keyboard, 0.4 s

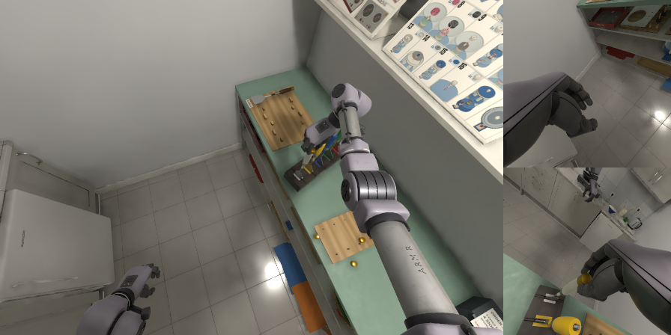R 244 668 405, 0 100 1, -92 0 -39, 19, tips 15 30 125, 22 64 126, 5 63 126, -11 40 66, -27 38 59. L -339 779 -64, 3 98 -21, 7 -21 -98, 26, tips 15 -26 124, 22 -68 126, 5 -68 126, -11 -40 66, -27 -38 59. Base. Camera 993, 0 90 44, 100 0 0

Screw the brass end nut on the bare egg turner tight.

R> d1 f1 e24 x17 thumb 2 14 -5 index -1 -9 -3 middle 0 -8 -3 ring 0 0 -4 little 0 0 -3
